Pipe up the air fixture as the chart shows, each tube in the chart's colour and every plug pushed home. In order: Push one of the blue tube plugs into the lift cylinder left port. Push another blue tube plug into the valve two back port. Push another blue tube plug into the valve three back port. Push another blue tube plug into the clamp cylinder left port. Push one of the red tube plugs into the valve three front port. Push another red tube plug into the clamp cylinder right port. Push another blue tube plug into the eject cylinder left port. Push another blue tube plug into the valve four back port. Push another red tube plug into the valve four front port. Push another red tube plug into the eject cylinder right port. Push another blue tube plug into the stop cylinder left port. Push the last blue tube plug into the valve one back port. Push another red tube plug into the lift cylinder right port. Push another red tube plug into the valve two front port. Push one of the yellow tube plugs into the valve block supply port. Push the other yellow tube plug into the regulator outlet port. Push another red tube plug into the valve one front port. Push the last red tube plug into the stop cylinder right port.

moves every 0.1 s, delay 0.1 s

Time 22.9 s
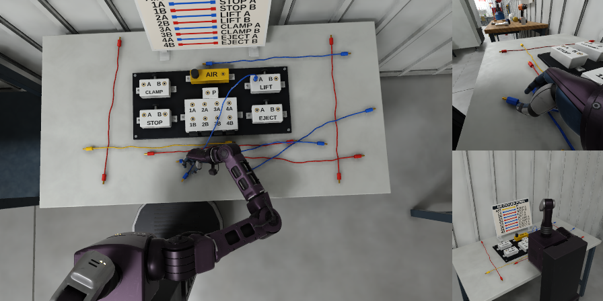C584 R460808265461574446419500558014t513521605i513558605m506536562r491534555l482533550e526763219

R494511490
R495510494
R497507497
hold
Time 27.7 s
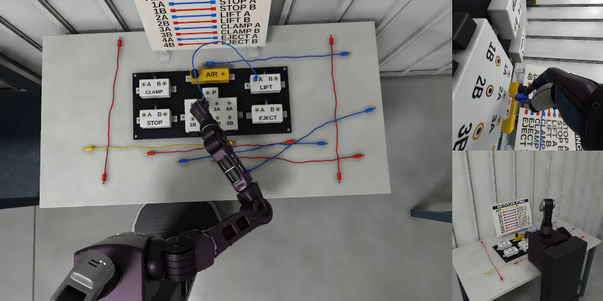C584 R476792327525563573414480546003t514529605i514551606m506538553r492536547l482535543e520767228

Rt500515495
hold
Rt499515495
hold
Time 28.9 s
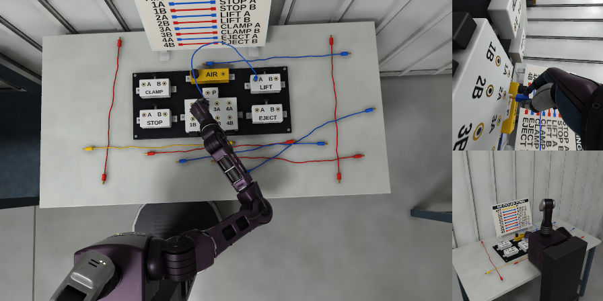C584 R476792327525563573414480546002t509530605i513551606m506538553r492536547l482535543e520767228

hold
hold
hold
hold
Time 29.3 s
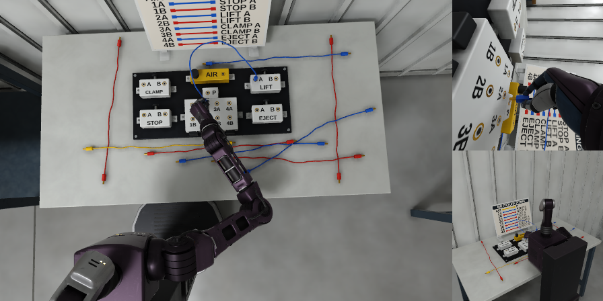C584 R476792327525563573414480546002t507530604i513550606m506538553r492536547l482535543e520767228

hold
hold
hold
hold
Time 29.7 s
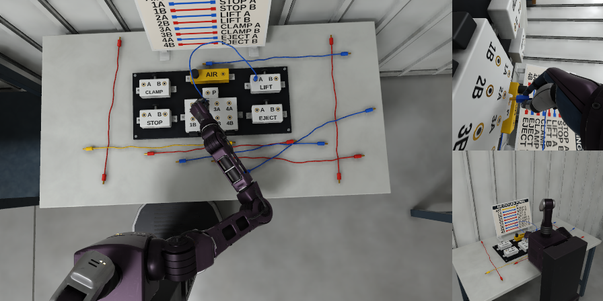C584 R476792327525563573414480546002t507530604i513550606m506538553r492536547l482535543e520767228

hold
hold
R497501499499500494500
R496502499498500487500
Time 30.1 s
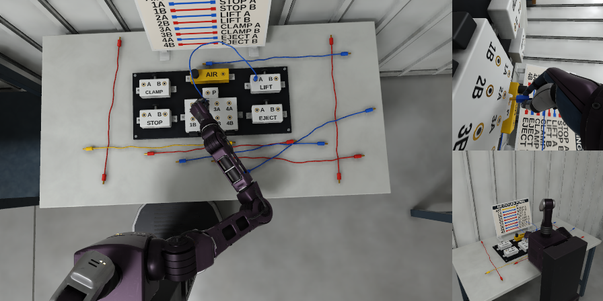C584 R476792327526563573413482547002t507530604i513550606m506538553r492536547l482535543e519767229

R495503499498500484500
R496503499498500485500
R498501499499500490500t503514496
hold
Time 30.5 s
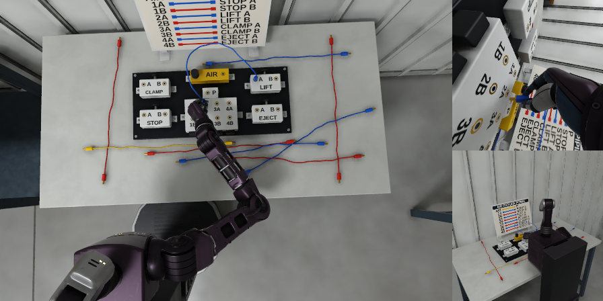C584 R475793327538559572412500547002t507530604i513550606m506538553r492536547l482535543e518768232

hold
hold
hold
hold
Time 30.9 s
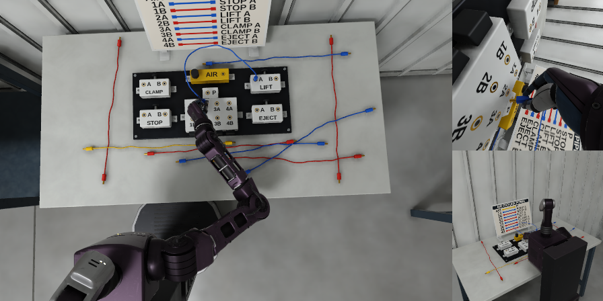C584 R476793327538559572412501547001t505530604i513550606m506538553r492536547l482535543e518768232

R499500500
hold
R499500500500500501500
R499500499501500507500
R499500499502500514500
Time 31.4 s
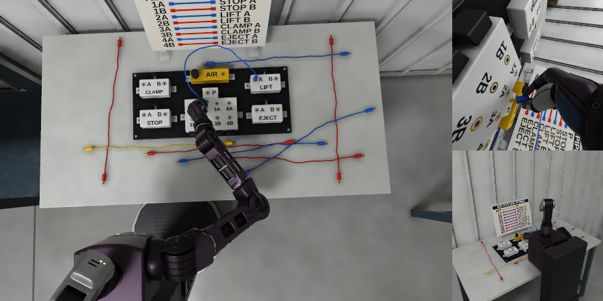C584 R475793327536559572412498547001t505530604i513550606m506538553r492536547l482535543e518768231

R500501498503500518500
R501500498504500520500
R501501498504500519500
R501500499503501516500
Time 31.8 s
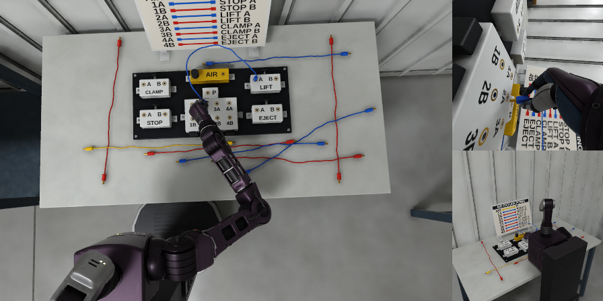C584 R475793327521563574415474546001t505530604i514550606m506538553r492536547l482535543e519769227

R500500499502500510500t506515495
R499499499501500504500
hold
hold
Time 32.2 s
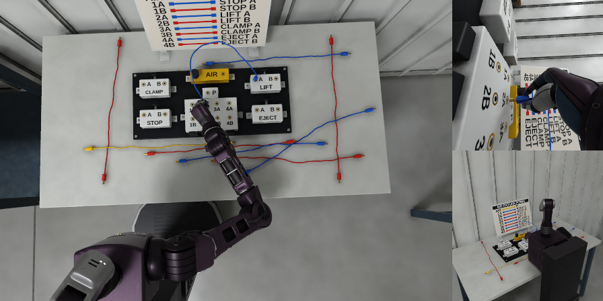C584 R475793327516564575418466546001t506530604i513550606m506538553r492536547l482535543e519769225

hold
R499500500
hold
hold
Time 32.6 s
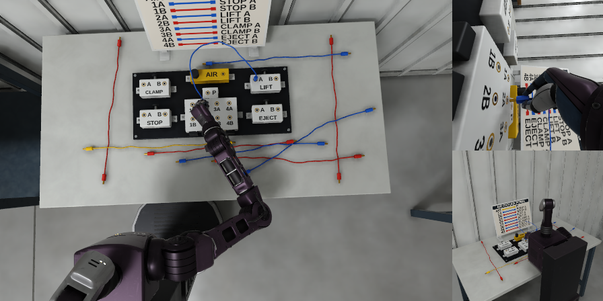C584 R475794327516564576418466546001t506530604i513550606m506538553r492536547l482535543e519769225

hold
hold
hold
hold
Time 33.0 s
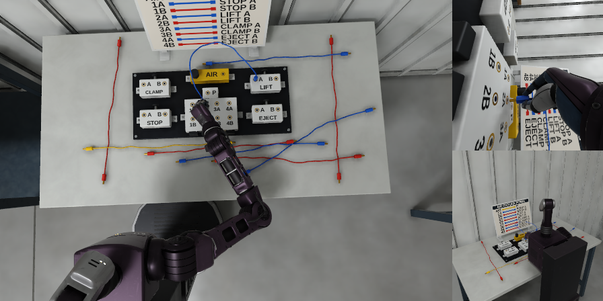C584 R475794327516564576418466546001t506530604i513550606m506538553r492536547l482535543e519769225

R499500499502500503500
R499501499503500505500
R499503499
R499503500
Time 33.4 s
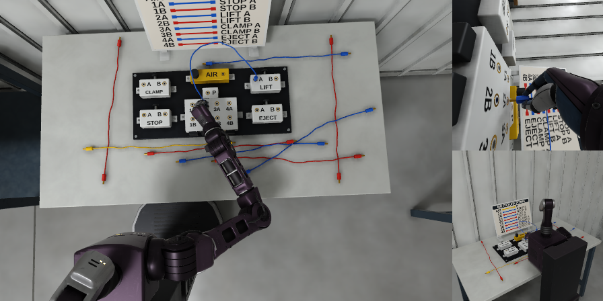C584 R475794327513562577419461545001t506530604i513550606m506538553r492536547l482535543e519770224

R499504500
R499505500
hold
hold
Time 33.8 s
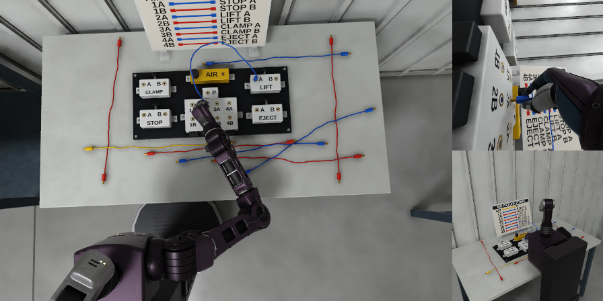C584 R475796327513562577419461545001t505530604i513550606m506538553r492536547l482535543e518771224

hold
R499503500
R499505500
R499506500
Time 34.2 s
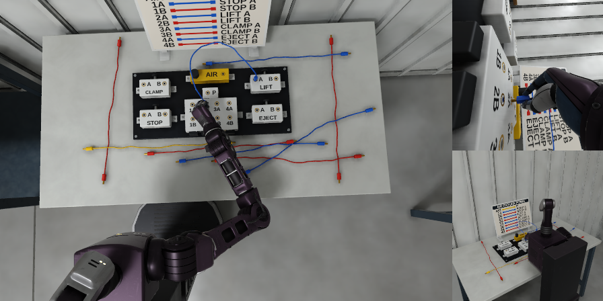C584 R475796327513562577419461545001t505531604i513550606m506538553r492536547l482535543e518771224

R499506500t508517495i502483494
R500506500t509519493i503481492
R500506500t510521492i504478490
R500506500t510522491i505475488
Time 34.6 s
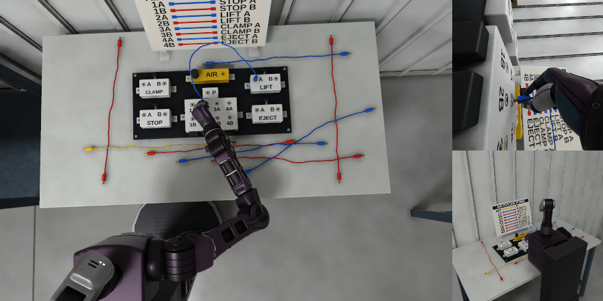C584 R475797327513562578419461545000t504532604i513551606m506538553r492536547l482535543e518771224

R500506500t511524490i505473487
R500508499t511525489i504473486
R500509499
R501510500
